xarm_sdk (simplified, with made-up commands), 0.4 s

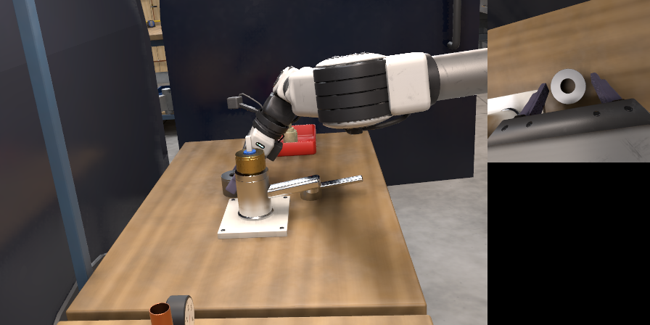R 815 -215 30, 59 2 -81, 5 -100 0, 82. Base. Camera 598 829 431, 17 -93 -33, -98 -15 -10
arm.set_servo_cartesian([814.8, -215.1, 30.4, 179.7, -36.4, 3.0])
arm.set_gripper_position(631)
base.move(0.0, 0.0, 0.0)

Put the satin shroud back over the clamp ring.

arm.set_servo_cartesian([814.6, -215.1, 22.2, 179.7, -36.4, 3.0])
arm.set_gripper_position(329)
base.move(-0.2, 0.0, 0.0)
